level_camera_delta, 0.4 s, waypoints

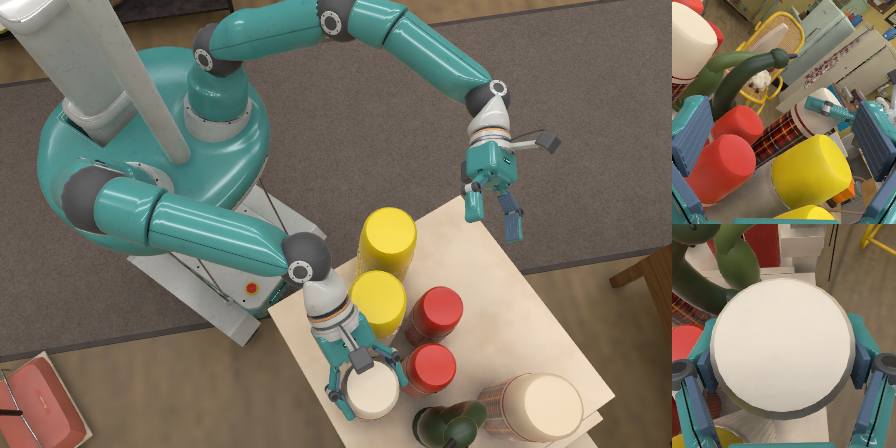R 47 783 44, 41 61 -68, -86 0 -51, 76. L 230 724 271, -6 0 -100, -72 -69 4, 96. Camera 1094, -1 93 37, 100 1 0

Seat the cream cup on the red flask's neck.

R497511497501537501491 L501501498500500500500
